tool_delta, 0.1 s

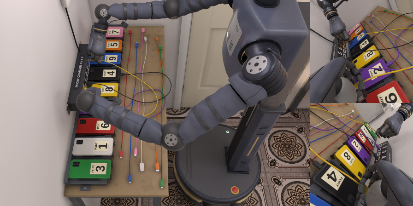R -260 1032 968, -27 96 0, 1 0 -100, 0, tips 18 41 107, 19 53 108, 7 46 62, -10 44 56, -22 42 50. L -233 1016 700, -8 100 4, 7 4 -100, 0, tips 18 -40 107, 19 -53 108, 6 -45 63, -10 -43 56, -22 -42 51. Base. Camera 1144, 0 82 58, 100 0 0

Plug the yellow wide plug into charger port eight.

R497499500500500500500t504521484i505480484m500500500r500500500l501499501 L499500501500500500500t501488493i502511493m500500500r500500500l500500500 B500500500
